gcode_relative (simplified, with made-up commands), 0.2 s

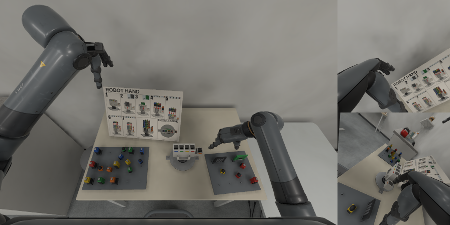R 416 -249 168, 3 0 -100, 11 99 1, 71, tips 17 -13 122, 29 105 124, 6 44 75, -13 40 67. L 559 234 462, 0 0 -100, -100 0 0, 96, tips 17 13 122, 29 -106 123, 6 -107 125, -18 -107 121. Base. Head 0 53. Camera 125 0 801, 61 0 -79, 0 -100 0

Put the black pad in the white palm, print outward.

T1 G91 G1 X-12.8 Y-6.9 Z-1.8 A0.1 B1.4 C1.8 S70.6
